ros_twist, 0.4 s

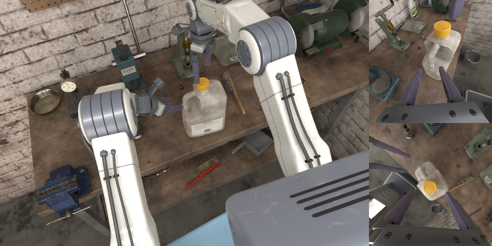R 803 -219 323, 0 0 -100, 60 -80 0, 80. L 799 -98 224, 27 -67 -69, -93 -38 0, 45. Camera 212 100 991, 53 -21 -82, -46 -89 -7

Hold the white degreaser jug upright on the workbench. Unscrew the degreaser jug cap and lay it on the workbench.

right_twist: {linear: {x: -0.002, y: 0.002, z: -0.021}, angular: {x: 0.00, y: 0.00, z: 0.00}}
right_gripper: {position: 0.080}
left_twist: {linear: {x: 0.008, y: -0.022, z: -0.024}, angular: {x: 0.00, y: 0.00, z: 0.00}}
left_gripper: {position: 0.045}
